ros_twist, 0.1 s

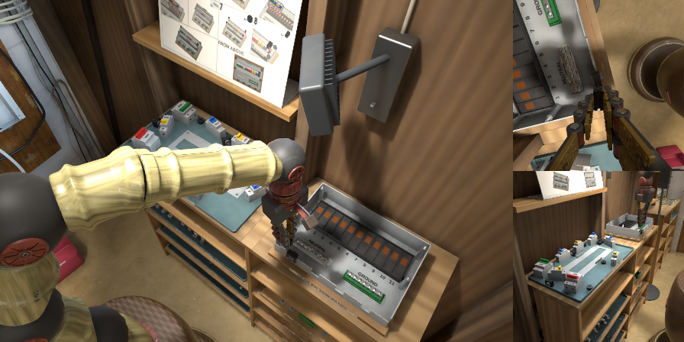R 446 -210 128, 1 -7 -100, -95 32 -4, 13. Base. Camera 65 -386 919, 51 35 -79, 55 -84 -1

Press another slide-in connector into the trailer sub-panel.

twist: {linear: {x: -0.015, y: -0.183, z: -0.023}, angular: {x: 0.02, y: 0.07, z: 0.39}}
gripper: {position: 0.000}
cmd_vel: {linear: {x: 0.000, y: 0.000}, angular: {z: 0.00}}
